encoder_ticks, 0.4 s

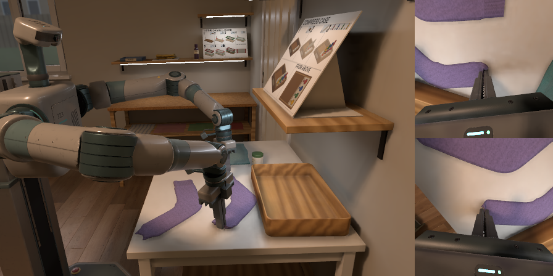R joints 98 38 -114 96 -86 62 -88, 654 -202 14, 9 12 -99, 57 81 15, 3. L joints 96 26 -112 84 100 -62 76, 695 119 14, 6 -14 -99, -36 92 -15, 3. Torso joints 633. Base. Camera 622 -1011 594, 0 94 -33, 100 -1 -3
3160,2480,751,3146,1065,2749,1045,3,3140,2345,769,3000,3186,1340,2911,3,633,0,0,2048

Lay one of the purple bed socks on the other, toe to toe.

3188,2483,742,3164,1080,2762,1061,0,3157,2341,773,3009,3197,1319,2913,1,632,0,0,2048
